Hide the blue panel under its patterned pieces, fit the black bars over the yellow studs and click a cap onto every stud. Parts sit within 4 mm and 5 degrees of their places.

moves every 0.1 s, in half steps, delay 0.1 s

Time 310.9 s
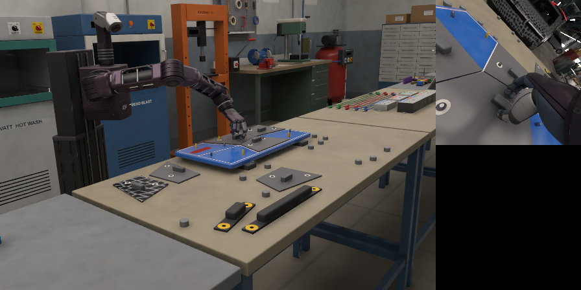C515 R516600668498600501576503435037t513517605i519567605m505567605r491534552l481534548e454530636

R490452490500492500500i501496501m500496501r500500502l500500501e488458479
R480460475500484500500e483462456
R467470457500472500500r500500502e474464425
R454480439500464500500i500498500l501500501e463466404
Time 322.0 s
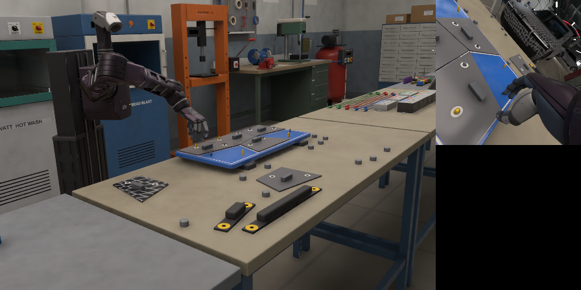C515 R473590616500600503593501464033t513517604i520562605m506563605r492533555l482532549e406526576

R443500420497454500500e357582448
R446500421497454500500
R446500421498452501500
R446498421498452501500
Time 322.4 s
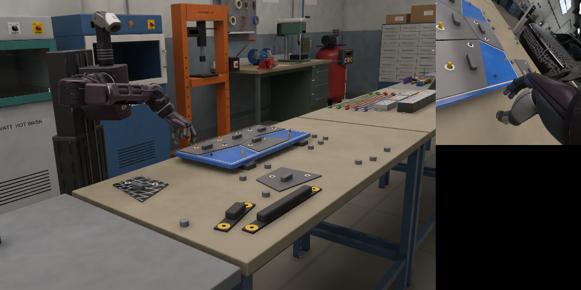C515 R462590599500600502600500496033t513517604i520562605m506563605r492533555l483532549e379540569

R446500421497452500500
R446500421497454500500
R446500421497452500500
R446502421498452501500
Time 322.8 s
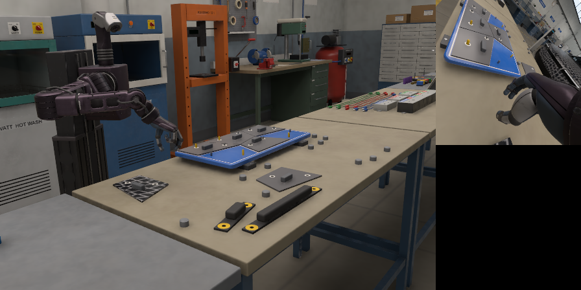C515 R452590585500600501597500524033t513517604i520562605m506563605r492533555l483532549e366547570

R446508421500452500500
R447512422499452498500e486514505
R446516425497454500500e500506500
R448520424497454500500e512494496
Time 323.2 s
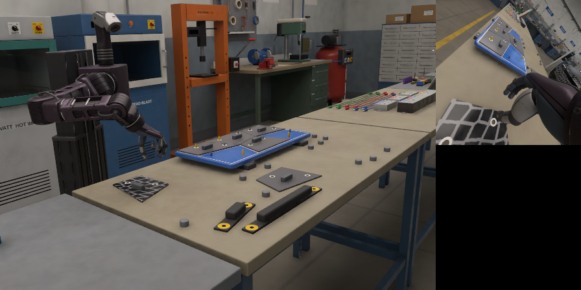C515 R439592566500600501582499557033t513517604i520562605m506563605r492533555l483532549e359551571

R454524432498458501500e518484494
R464522447498466501500e524482492
R477516468498478501500e516486496
R489506485
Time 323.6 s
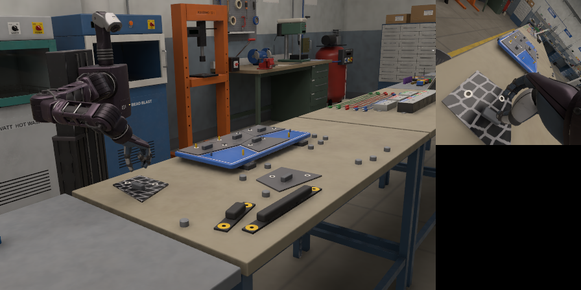C515 R432596555500600501567499574033t513517604i520562605m506563605r492533555l483532549e362549571

hold
hold
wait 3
R502500503
hold
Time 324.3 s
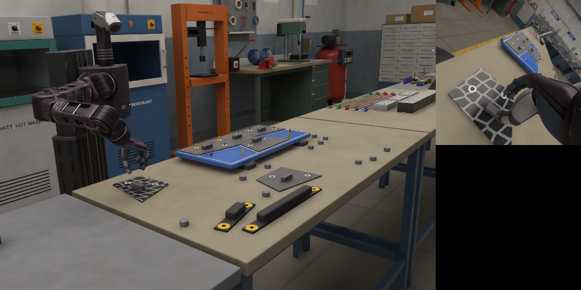C515 R431597554500600500565500576033t513517604i520562605m506563605r492533555l483532549e363548570

R502500503
hold
hold
hold
R500518503t500502500i500499500
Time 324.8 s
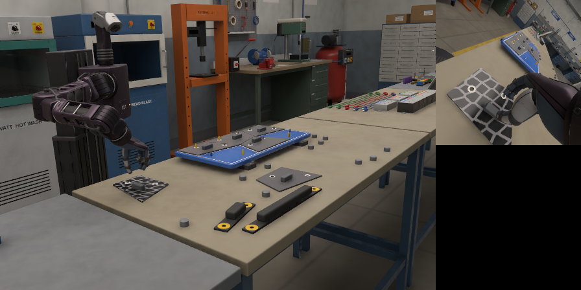C515 R431597554500600500565500576033t513517604i520562605m506563605r492533555l483532549e363548570

R500536503t500506499i499497499m500497499r500501499l500501500
R498550501t500501500i500499500m500499500r500501500
R500552500497500500500t500505499i500497500m500497500r500500499
R500546500t500499501i500501501m500501501r500500501l500500501
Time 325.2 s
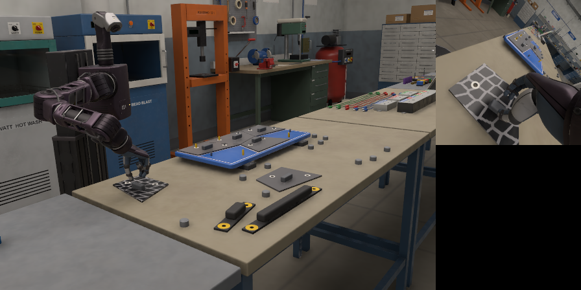C515 R431605554500600500565500576028t513520604i520561605m506561604r492534555l482533549e364548570

R500534503t500505500i500498500m500498500r500500499l500500499
R500518503t500502500i500495500m500496500r500500501l500500501
Rt500504500
Rt500503500i500495500m500496500
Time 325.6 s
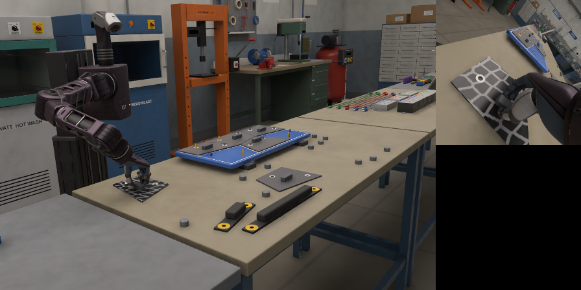C515 R431611554500600499565500576023t513523604i520558605m506558605r492534555l482533550e365548570

Rt500498500i500495500m500496500
Ri500495500m500496500
Ri500494500m500496500
Ri500494499m500496500
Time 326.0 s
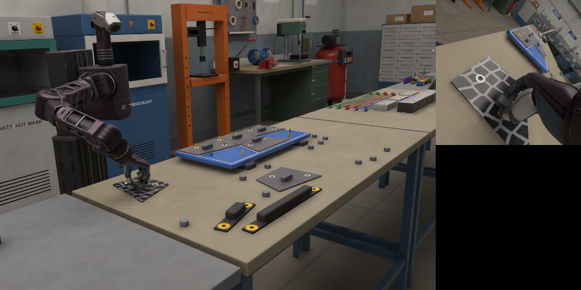C515 R431611554500600499565500576019t513522604i520553606m506553605r492534556l482533550e365548570

Ri500494499m500496500
Ri500499499m500496500
Ri499500500m500496500
Rm500495500
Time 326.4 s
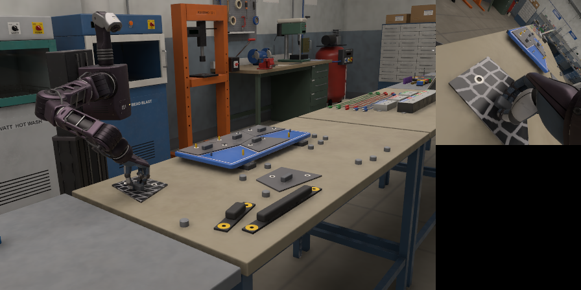C515 R431611554500600499565500576016t513520604i520549605m506549605r492534556l482533550e365548570

Rt500504500i499499500m500499500
Rt500510498i500496499m499498498r500500498l500500498
Rt501516496i499494498m499497497
Rm499495497r500500497
R501496502i499493498m500493498l501500498
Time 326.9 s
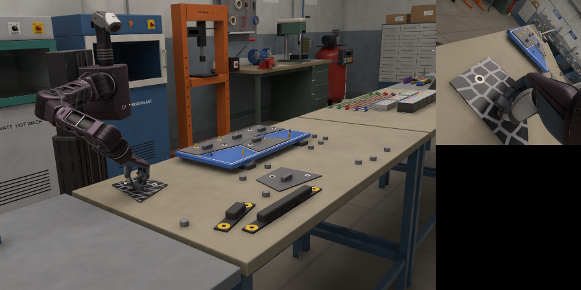C515 R431611554500600499565500576014t513522604i519548605m505549605r492534554l482533549e365548570

R501484502t501513497r500500498
R502466503m500493497r500500498l501500498
R504442505500500500500r500500498l500500498
R506422508500504500500
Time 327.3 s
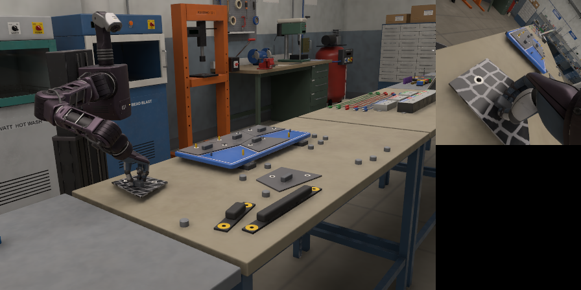C515 R431606554500600499565500576013t513522604i520548605m505548605r492534552l483533547e365548570

R517420517500510500500r500500498l500500498
R530430528500518500500
R542452538501526502500r500500498l500500498
R554468548502534499500
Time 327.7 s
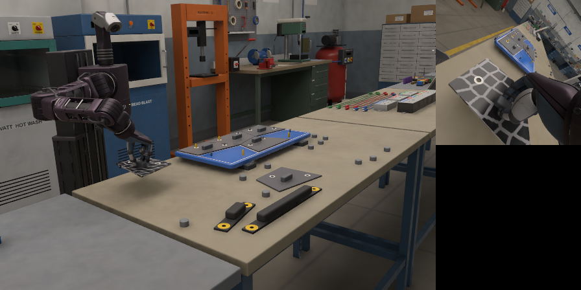C515 R435592558500600499572501569013t513522604i520548605m505548605r492534550l482533545e362547570

R565484557502540499500
R572494562500544500500r499501499l500501499
R574498565500546500500
R575498567502548499500
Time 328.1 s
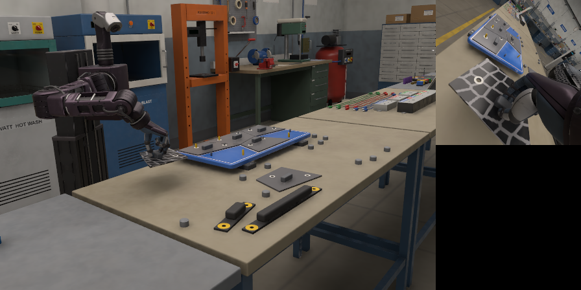C515 R449589569499600499589501546013t513522604i520548605m505548605r492534548l482534543e364546570

R575500567502548499500
R575500567499548498500r500501499l500501500
R575498567499548498500
R575498567502548499500
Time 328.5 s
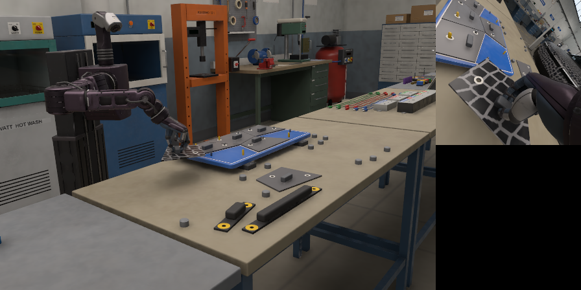C515 R466589583500600499599501510013t513522604i520548605m505548605r491535547l482535543e378542569

R575500567502548499500
R575500567500548500500e602474515
R574498565500548500500e609472525
R576496564499550498500e616472538
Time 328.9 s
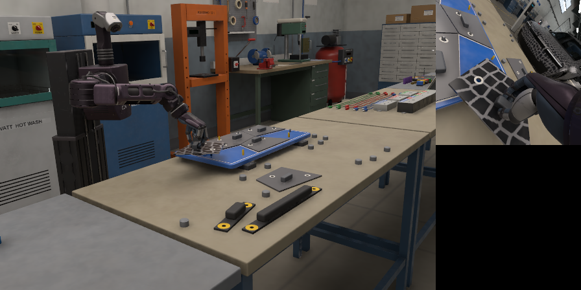C515 R480589595499600500598501481013t513522604i520548605m505548605r492535547l482535543e393539570

R574498565499550498500
R575498567500548497500
R573498568502548499500e610472571
R572498566502548499500e607456588
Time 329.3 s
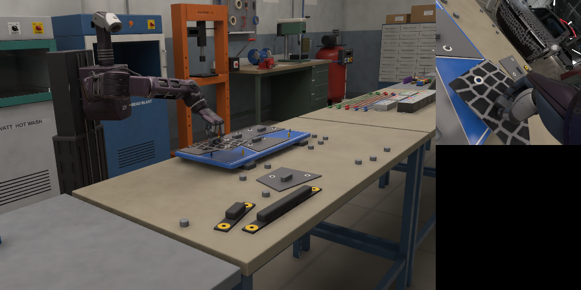C515 R497590609499600500584501446013t513522604i520548605m505548605r492535547l482535543e422533583

R574496565500548500500e603448606
R570496563499546498500t502514496i498493497r500501500e592458614
R559496554499538498500e572472603
R542496541499528498500e548484581
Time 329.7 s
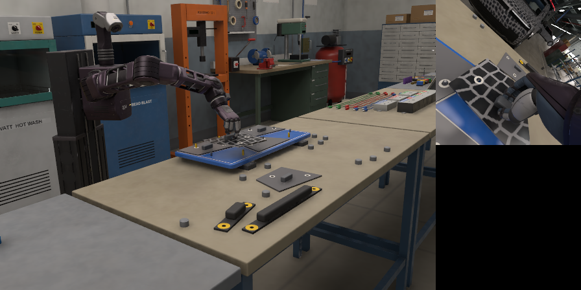C515 R510589620499600500565501424013t513522604i520548605m505548605r492536547l482535543e438526600

R524496522499516498500e527494547
hold
hold
hold
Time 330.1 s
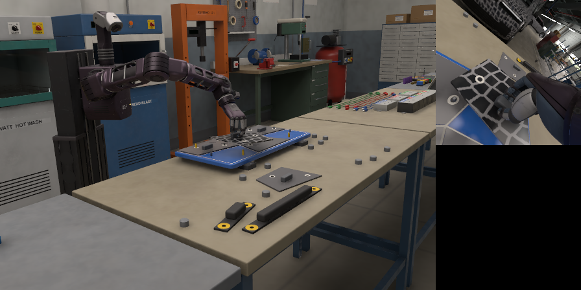C515 R515589624500600500557500418013t513522604i519548605m505548605r492536547l482535543e445524611

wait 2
R497498502
R495498504
R495496504
R497496502
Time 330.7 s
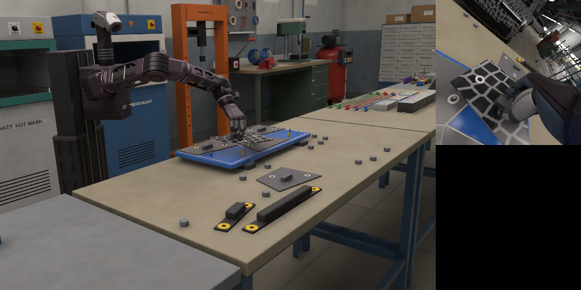C515 R514589624500600500557500418013t513522604i519548605m505548605r492536547l482535543e444524611

hold
hold
B503502503
Rt500513497 B512509512
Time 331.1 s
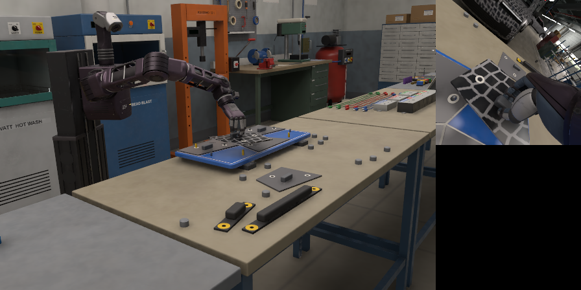C515 R514589624500600500558500418013t513522604i519548605m505548605r492536547l482535543e445523611

B524518525
B535527538
B542533546
B545536549
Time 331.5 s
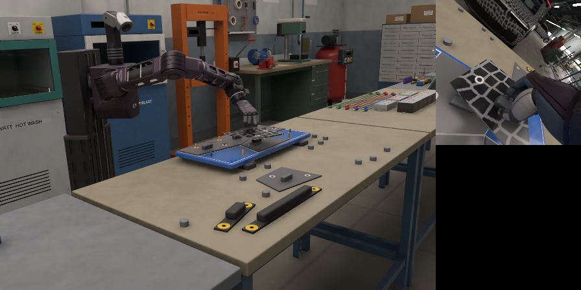C515 R531589643500600500564500423013t513522604i519548605m505548605r492536547l482535543e459523621

B544535548
B539531543
B531524534
B520515522
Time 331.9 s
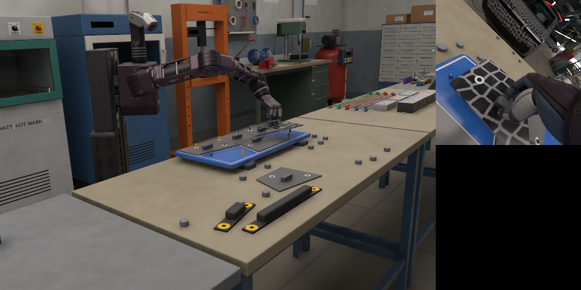C515 R557589678499600500574500433013t513522604i519548605m505548605r492536547l482535543e488523646

hold
hold
hold
hold
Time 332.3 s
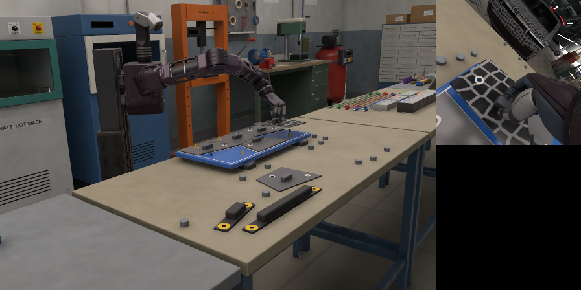C515 R559588683500600500576500435013t513522604i519548605m505548605r492536547l482535543e495523653

hold
hold
hold
hold
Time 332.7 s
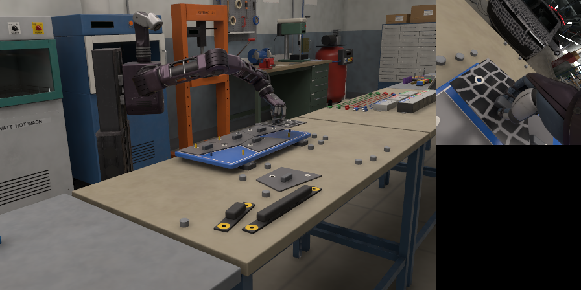C515 R560589684500600500576500435013t513522604i519548605m505548605r492536547l482535543e495524654

hold
hold
R499500503
R504506505500498496500
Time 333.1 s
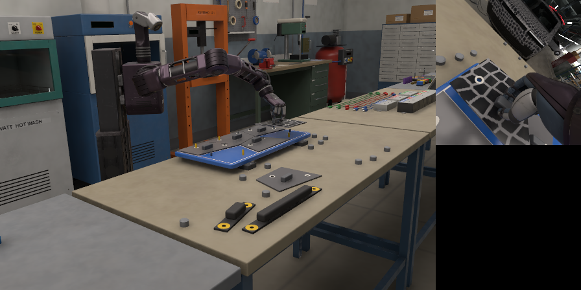C515 R560589684500600500576500435013t513522604i519548605m505548605r492536547l482535543e496524654

R510512509502496493500
R507520508502496493500
R501524504
R498526501
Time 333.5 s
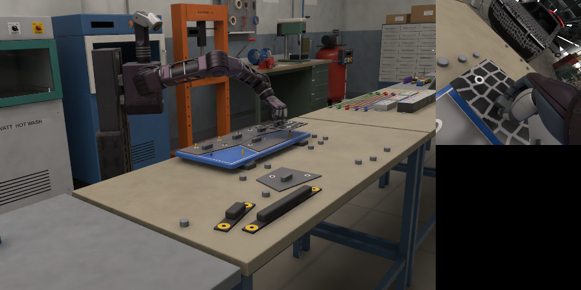C515 R562592685503600501577498436013t513522604i519548605m505548605r492536547l482535543e496525654

R498526501
R499526503
R499524503
R498524501
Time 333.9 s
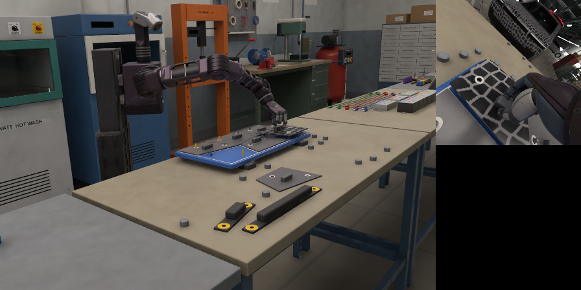C515 R562598685503600501577498436013t513522604i519548605m505548605r492536547l482535543e497529654

R498520501
R496512501
R497504503
hold
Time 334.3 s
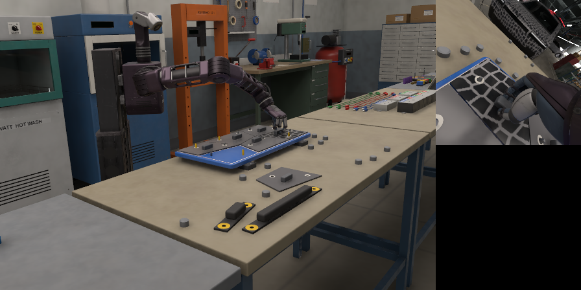C515 R562602684504600501577498436013t513522604i519548605m505548605r492536547l482535543e497531655

hold
Rt500507499i500497499m500497499
Rt499500500i500499500m500499500
Rt500498500i500502500m500502500
Rt500496500i500504500m500504500
Rt500495500i500509500m500510500r500500501l500500501
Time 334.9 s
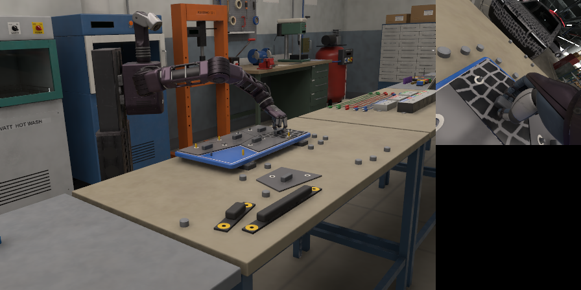C515 R562602685504600501577498436016t512521605i519549605m506549605r492536547l482535543e498532655

Rm500509500r500500503l500500503
Rt500496500m500506500r500498505l500499503
Rr500499503l501498505
R496490501t500492500i500505500m500504500r500498503l501498503
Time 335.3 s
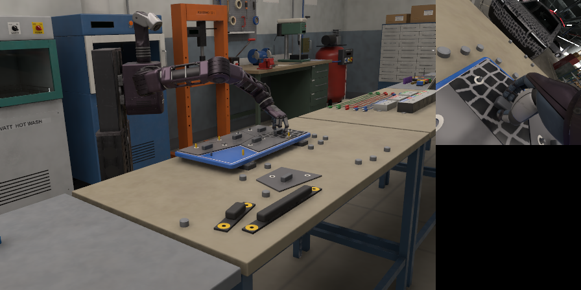C515 R562602684504600501577498436027t513518604i519557605m506558605r492535550l482535545e498532655

R496468501t500491500r500499503e495476498
R498450494500498500500t500497500l500500501
R495450483500496500500t500504500l500500502
R491460456499490503500r500500502
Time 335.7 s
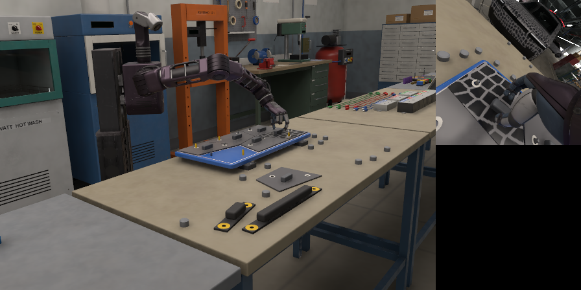C515 R562595684504600501578498437038t513511604i519562605m506562605r492534554l482533549e496526652

R488470425499484503500r500500501
R484480401499478503500
R482492389499476503500
R485498396499478503500
